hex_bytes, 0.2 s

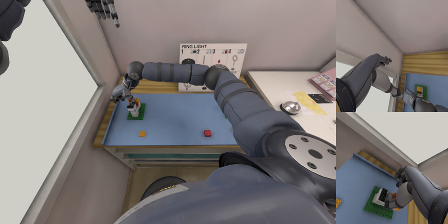R -229 454 391, 0 100 0, -100 0 8, 30, tips 16 15 107, 16 77 107, 6 44 74, -10 40 66, -21 39 60. L -198 117 493, 0 100 0, 56 0 -83, 96, tips 15 12 123, 21 -106 124, 4 -106 125, -13 -107 122, -28 -104 102. Head -24 53. Camera 1428, 0 80 60, 100 0 0

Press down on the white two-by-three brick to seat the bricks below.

80A7FF77D800800800B367FF8167FC8008008008008008008008008008008008007FF800800800800800000800800800800800800800800800800800800800800800800800
